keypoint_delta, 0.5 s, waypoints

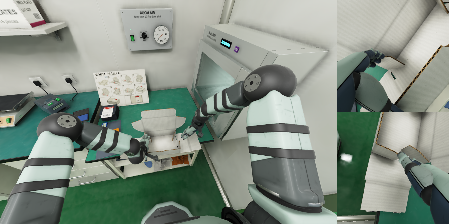R 160 593 352, 44 87 -23, -77 50 40, 25, tips 47 87 63, 22 121 81, 4 129 86, -15 122 81. L -128 655 325, 0 99 11, 0 11 -99, 81, tips 12 31 89, 17 -110 90, 4 -110 91, -10 -111 88. Base. Camera 1492, 0 71 70, 100 0 0

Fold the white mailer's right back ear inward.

R461497509500498499508495495t500500500i500500500m500499499r500500499 L499504503499498495499501496t500499500i499504502m500500500r500500500 B500500500
